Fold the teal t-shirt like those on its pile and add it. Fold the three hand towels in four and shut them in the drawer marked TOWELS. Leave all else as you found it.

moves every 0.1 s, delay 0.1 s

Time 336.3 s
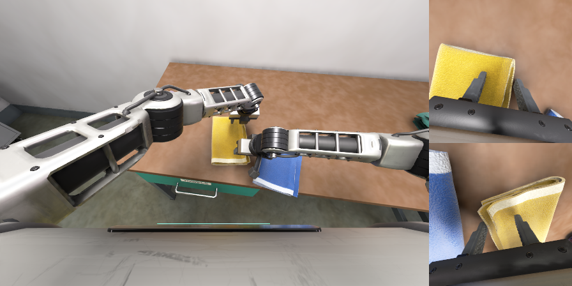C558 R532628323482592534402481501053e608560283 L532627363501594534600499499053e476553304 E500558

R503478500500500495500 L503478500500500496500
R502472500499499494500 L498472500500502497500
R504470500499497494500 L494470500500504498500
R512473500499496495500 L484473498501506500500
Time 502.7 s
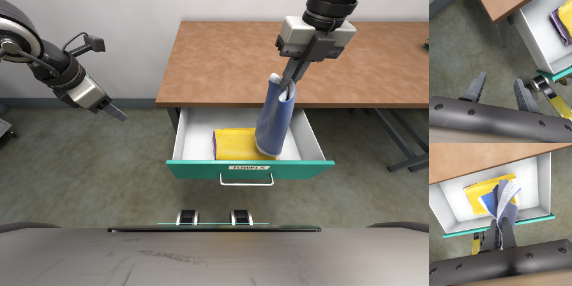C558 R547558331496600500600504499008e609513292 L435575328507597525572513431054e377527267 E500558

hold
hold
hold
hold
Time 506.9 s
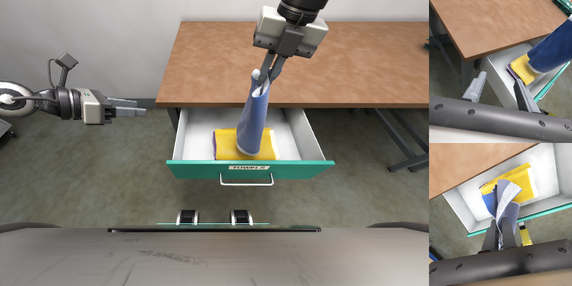C558 R532556332487599500597513480008e602513298 L449576332566557548569480430054e373529248 E500558

R473499501499509505500e486496508
R474500501498510505500
R474500500498510505500
R476500500499508504500
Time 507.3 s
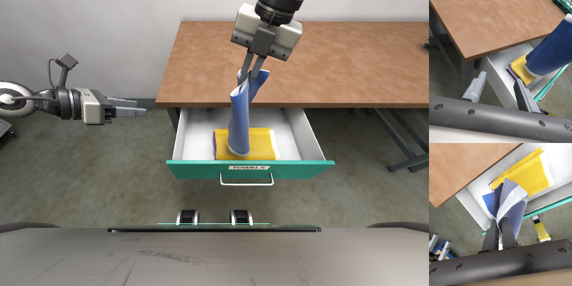C558 R520556332481598500593518466008e596511302 L449576332566557548569480430054e373529248 E500558

R479499501499507504500
R484499501499506503500
R488500500499504502500
R493500500
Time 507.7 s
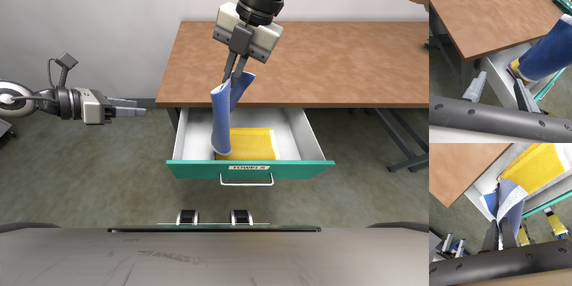C558 R511556332476597500588521457008e591511305 L449575332566557548569480430054e373529248 E500558

R498500500500501501500
hold
hold
R500500500500501500500
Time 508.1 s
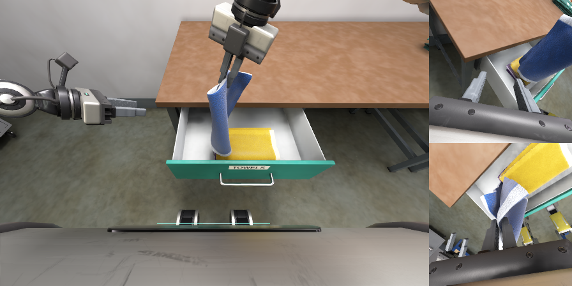C558 R509556332475597500587522455008e590512305 L449575332566557548569480430054e373529248 E500558

hold
hold
hold
hold
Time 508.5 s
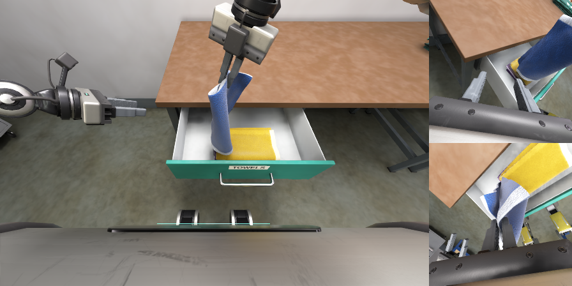C558 R509556332476597500586522455008e590512305 L449575332566557548569480430054e373529248 E500558

hold
hold
hold
hold
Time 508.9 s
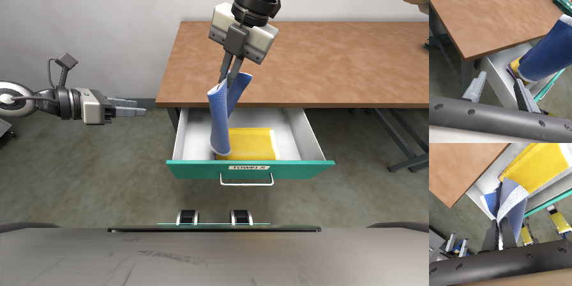C558 R509556332476597500586522455008e590511305 L449576332566557548569480430054e373529248 E500558

hold
hold
hold
hold
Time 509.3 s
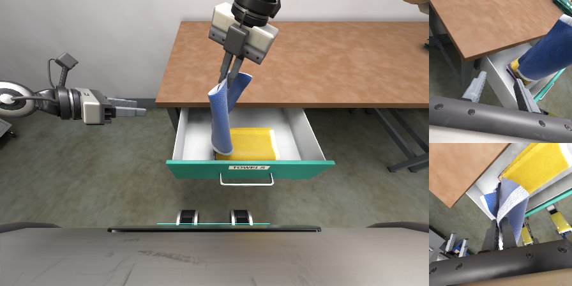C558 R509556332476597500586522455008e590511305 L449576332566557548569480430054e373529248 E500558

hold
hold
hold
hold
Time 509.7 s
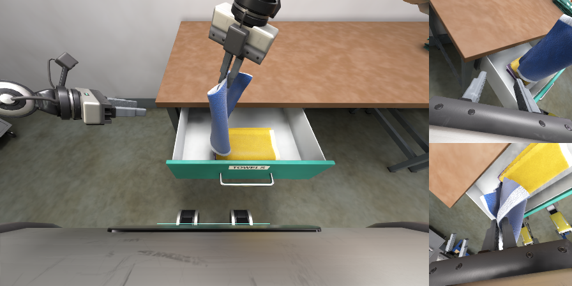C558 R509556332476597500586522455008e590511305 L449576332566557548569480430054e373529248 E500558

hold
hold
hold
R497500500500500498500
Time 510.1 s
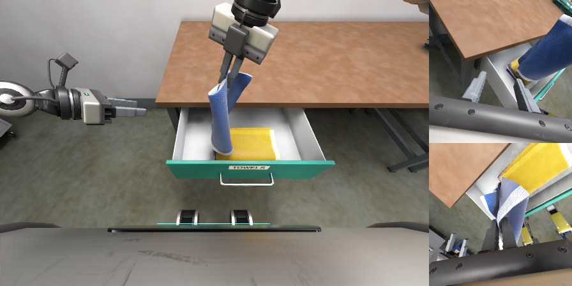C558 R509556332476597500586522455008e590511305 L449575332566557548569480430054e373529248 E500558

R494500500500500495500
R491500500500500492500
R489500500500499490500
R488500501500499490500
